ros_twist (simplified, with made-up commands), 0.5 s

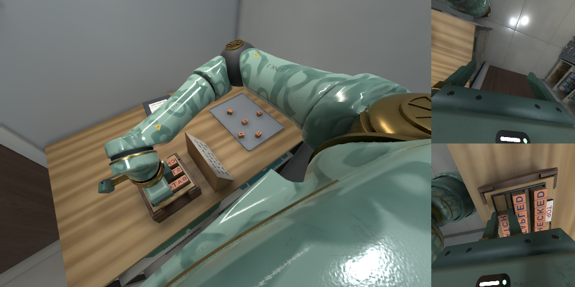R 337 -30 95, 0 0 -100, 100 -8 0, 21. L 333 462 347, 0 0 -100, 0 100 0, 110. Base. Head -40 56. Camera 127 -45 560, 43 -36 -83, -65 -76 0

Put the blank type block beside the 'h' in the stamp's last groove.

right_twist: {linear: {x: 0.000, y: 0.002, z: 0.019}, angular: {x: 0.00, y: 0.00, z: 0.00}}
right_gripper: {position: 0.036}
left_twist: {linear: {x: 0.000, y: 0.000, z: 0.000}, angular: {x: 0.00, y: 0.00, z: 0.00}}
left_gripper: {position: 0.110}
cmd_vel: {linear: {x: 0.000, y: 0.000}, angular: {z: 0.000}}
head: {pan: 0.00, tilt: 0.00}
